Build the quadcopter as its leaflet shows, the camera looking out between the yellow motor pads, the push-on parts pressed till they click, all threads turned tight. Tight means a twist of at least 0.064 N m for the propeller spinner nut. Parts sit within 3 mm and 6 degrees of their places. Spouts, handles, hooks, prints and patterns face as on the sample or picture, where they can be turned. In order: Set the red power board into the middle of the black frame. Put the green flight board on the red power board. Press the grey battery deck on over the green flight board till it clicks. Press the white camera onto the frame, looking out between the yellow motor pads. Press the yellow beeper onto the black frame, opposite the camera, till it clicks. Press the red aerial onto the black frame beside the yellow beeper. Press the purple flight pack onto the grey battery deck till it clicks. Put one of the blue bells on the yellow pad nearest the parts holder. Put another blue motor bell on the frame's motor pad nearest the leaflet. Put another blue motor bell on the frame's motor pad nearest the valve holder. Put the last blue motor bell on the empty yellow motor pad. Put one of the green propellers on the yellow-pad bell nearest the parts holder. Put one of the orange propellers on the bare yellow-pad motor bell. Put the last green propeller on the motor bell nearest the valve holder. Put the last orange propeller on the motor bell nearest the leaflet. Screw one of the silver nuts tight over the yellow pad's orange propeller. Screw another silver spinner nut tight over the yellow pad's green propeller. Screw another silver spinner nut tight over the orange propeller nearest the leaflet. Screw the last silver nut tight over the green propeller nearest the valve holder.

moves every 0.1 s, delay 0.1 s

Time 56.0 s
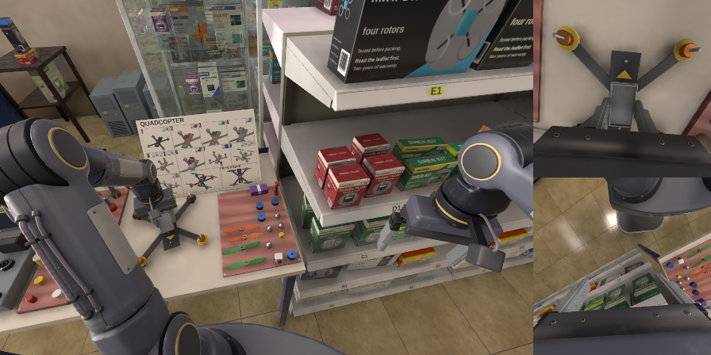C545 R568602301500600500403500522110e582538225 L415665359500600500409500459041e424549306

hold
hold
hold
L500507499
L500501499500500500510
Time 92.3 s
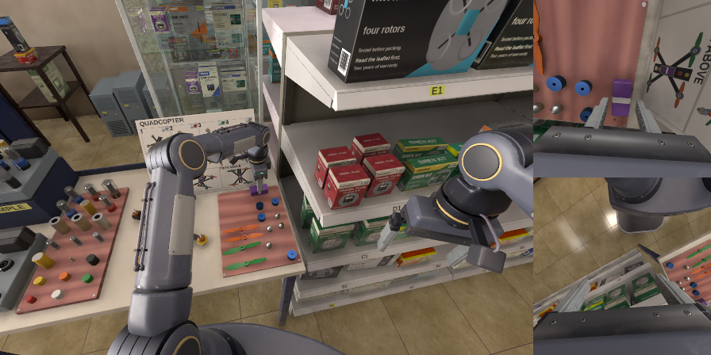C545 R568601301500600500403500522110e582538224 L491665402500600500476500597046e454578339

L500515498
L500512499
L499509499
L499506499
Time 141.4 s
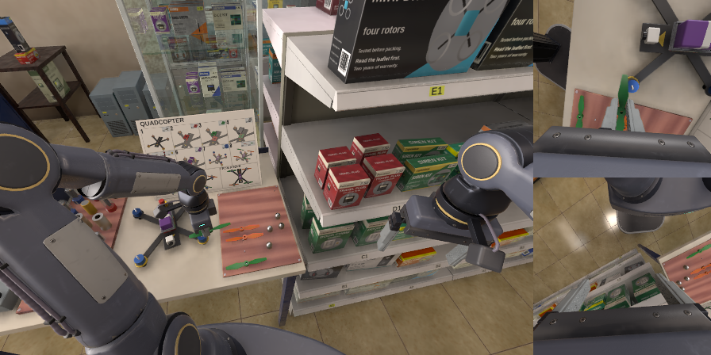C545 R568602301500600500403500522110e582538225 L449655345500600500461500592014e425543294

L487512502
L496511500
L499506499
hold
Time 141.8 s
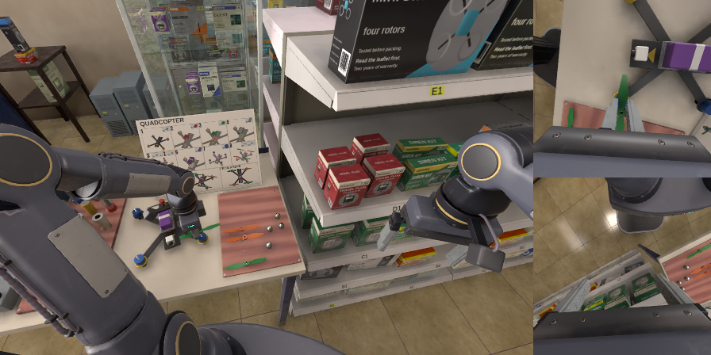C545 R568602301500600500403500522110e582538224 L444660346499600500460500592014e424544296

hold
hold
L500501499
L500503499499500502500
L500504498
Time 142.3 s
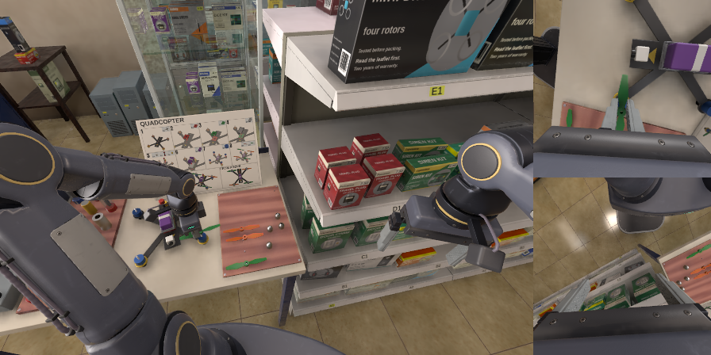C545 R568602301500600500403500522110e582538225 L444661346498600499460500592014e424545297

L501504499
L500504499
L500505499
L500505499
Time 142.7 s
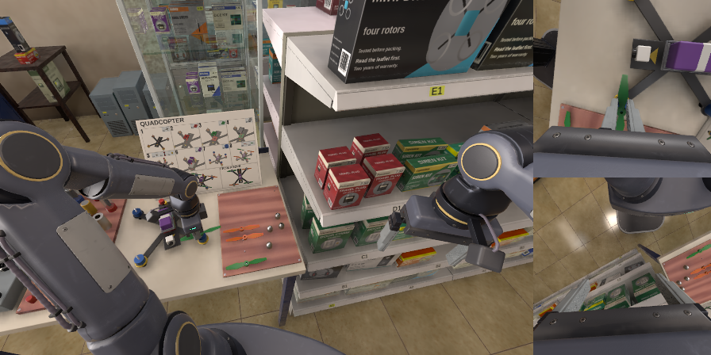C545 R568602301500600500403500522110e582538224 L444663346497600499460500592014e424546299

L500505499
L500505499
L500504499
L500503499
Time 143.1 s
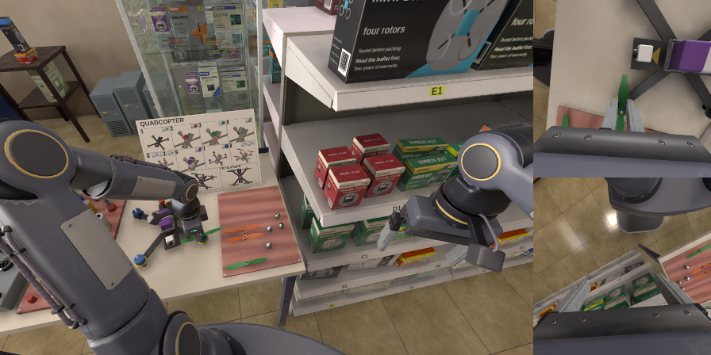C545 R568602301500600500403500522110e582538224 L444665346497600499460500592014e424547301

hold
hold
hold
L500500499500500500511
hold
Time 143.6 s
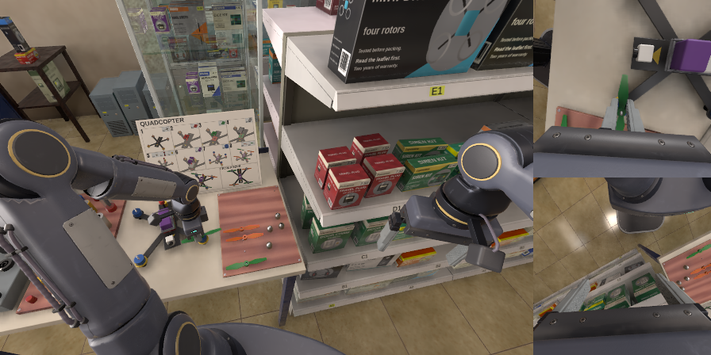C545 R568602301500600500403500522110e582538224 L444666346497600499460500592014e424547301

hold
hold
hold
hold
L501490499
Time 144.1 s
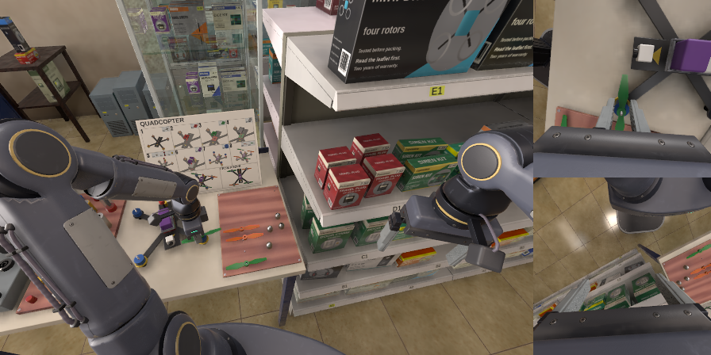C545 R568602301500600500403500522110e582538224 L444666346497600499460500592025e424547301

L503482499500500500503
L509481500501502500500
L517486501501504500500
L527491502500506499500
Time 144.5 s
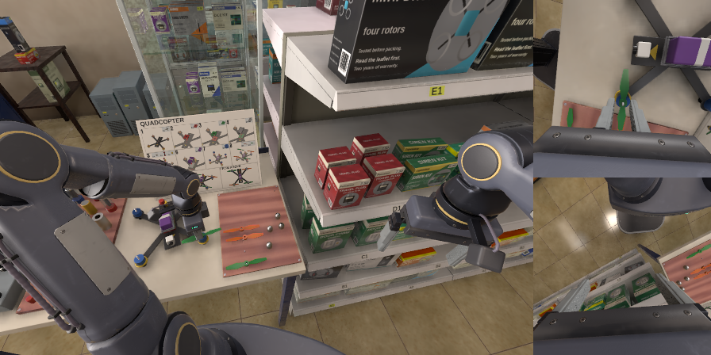C545 R568602301500600500403500522110e582538225 L448659346497600500463499593028e425544298

L534496503500506499500
L544503504500506499500
L550508504500506499500
L549512504500506499500
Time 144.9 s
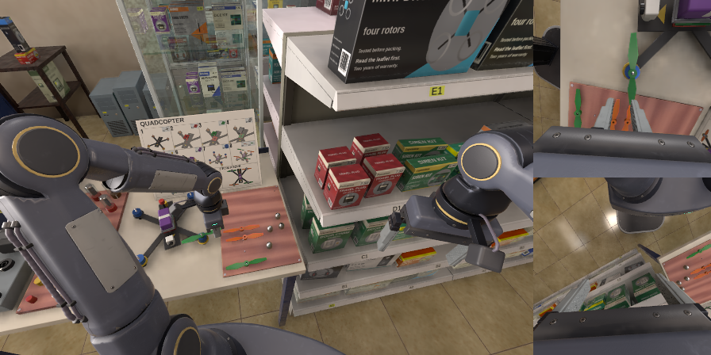C545 R568602301500600500403500522110e582538224 L465660348499600499471500596028e430546305

L545514504501506499500e518514529
L536516503501505499500
L526516502501504499500
L514514501500503499500
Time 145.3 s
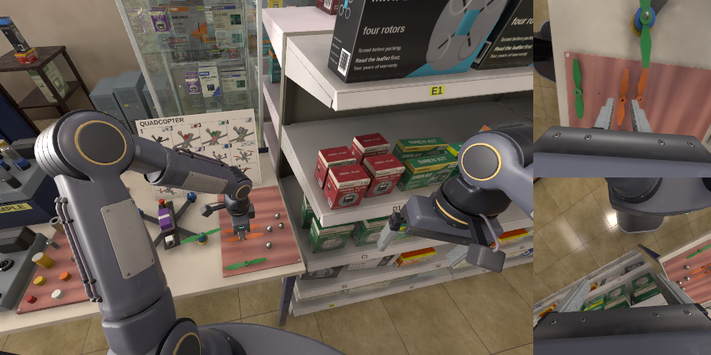C545 R568602301500600500403500522110e582538224 L481666350499600500478500598028e438552316

L506510500
L501505499
hold
hold
